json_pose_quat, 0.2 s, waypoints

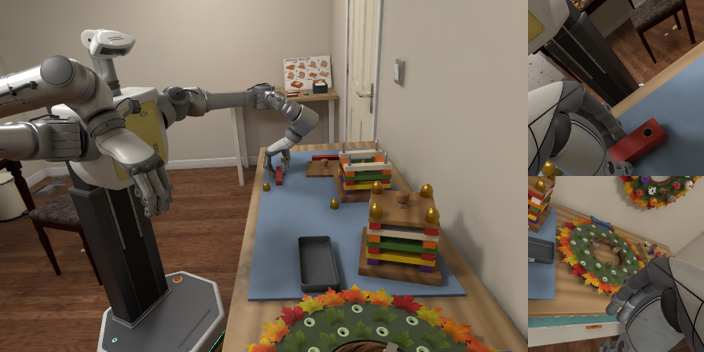R 544 -341 260, 0 0 -100, 98 -17 0, 30, tips 15 28 134, 25 73 135, 7 74 135, -11 74 132. L 469 322 26, 0 0 -100, 91 41 0, 22, tips 15 -30 135, 25 -68 135, 7 -68 135, -11 -66 132. Base. Camera 1020 -729 558, -46 78 -42, 88 47 -8
{"right": {"position": [0.544, -0.341, 0.260], "rotation": [0.002, 0.766, 0.642, 0.000], "gripper": 0.030, "thumb": [0.015, 0.028, 0.134], "index": [0.025, 0.073, 0.135], "middle": [0.007, 0.074, 0.135], "ring": [-0.011, 0.074, 0.132]}, "left": {"position": [0.469, 0.322, 0.026], "rotation": [0.001, 0.543, 0.840, -0.001], "gripper": 0.022, "thumb": [0.015, -0.030, 0.135], "index": [0.025, -0.068, 0.135], "middle": [0.007, -0.068, 0.135], "ring": [-0.011, -0.066, 0.132]}, "base": [0.000, 0.000, 0.000]}

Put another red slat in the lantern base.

{"right": {"position": [0.544, -0.342, 0.260], "gripper": 0.031}, "left": {"position": [0.469, 0.322, 0.034], "gripper": 0.005, "thumb": [0.017, -0.052, 0.127], "index": [0.024, -0.058, 0.132], "middle": [0.006, -0.063, 0.134], "ring": [-0.011, -0.062, 0.130]}, "base": [0.000, -0.001, 0.000]}
